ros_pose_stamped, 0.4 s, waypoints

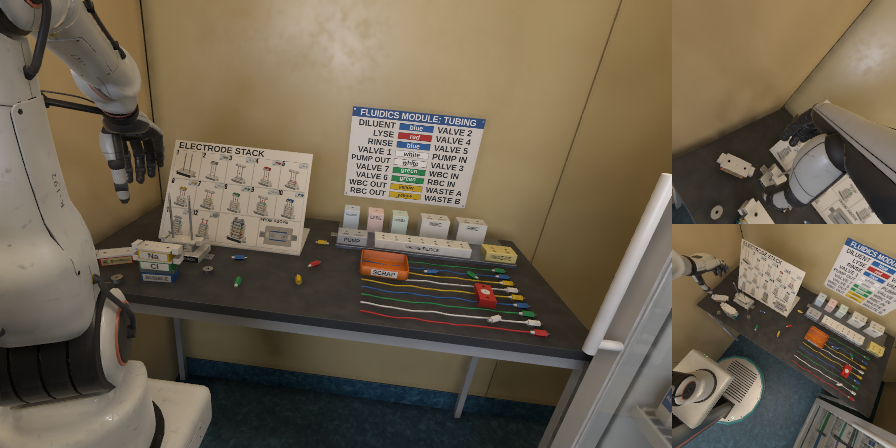R 533 223 214, 6 4 -100, 92 38 7, 91, tips 21 11 177, 30 123 178, 5 123 178, -17 148 173, -40 147 145. Base. Camera -233 -301 500, 92 4 -39, 8 -99 9
pose: {position: {x: 0.5329, y: 0.2229, z: 0.2142}, orientation: {x: 0.557, y: 0.830, z: 0.035, w: 0.014}}
gripper: {position: 0.0908}
thumb: {thumb_x: 0.0208, thumb_y: 0.0107, thumb_z: 0.1770}
index: {index_x: 0.0299, index_y: 0.1227, index_z: 0.1784}
middle: {middle_x: 0.0055, middle_y: 0.1230, middle_z: 0.1777}
ring: {ring_x: -0.0175, ring_y: 0.1476, ring_z: 0.1730}
little: {little_x: -0.0402, little_y: 0.1473, little_z: 0.1455}
base: {forward: 0.0000, left: 0.0000, turn_left: 0.000}

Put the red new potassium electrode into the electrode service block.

pose: {position: {x: 0.5384, y: 0.0969, z: 0.2022}, orientation: {x: 0.592, y: 0.806, z: 0.026, w: 0.014}}
gripper: {position: 0.0907}
thumb: {thumb_x: 0.0209, thumb_y: 0.0108, thumb_z: 0.1770}
index: {index_x: 0.0299, index_y: 0.1234, index_z: 0.1782}
middle: {middle_x: 0.0055, middle_y: 0.1229, middle_z: 0.1779}
ring: {ring_x: -0.0174, ring_y: 0.1397, ring_z: 0.1729}
little: {little_x: -0.0395, little_y: 0.1428, little_z: 0.1484}
base: {forward: -0.0001, left: 0.0001, turn_left: 0.000}
